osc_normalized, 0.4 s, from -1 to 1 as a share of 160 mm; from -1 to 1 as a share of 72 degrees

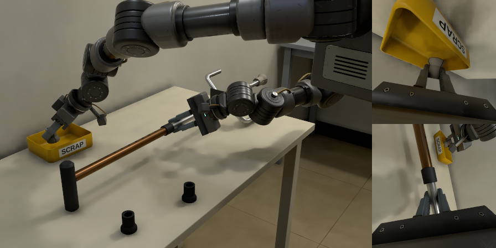R 517 224 73, 75 46 -48, 50 8 86, 18. L 742 501 61, 53 45 -72, -65 76 0, 26. Base. Camera -341 1004 607, 66 -63 -42, -69 -72 0

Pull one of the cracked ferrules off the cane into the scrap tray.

[0.000, 0.000, 0.000, 0.000, 0.000, 0.000, 1.00, -0.004, -0.002, -0.137, 0.000, 0.000, 0.000, 0.32, 0.000, 0.000, 0.000]
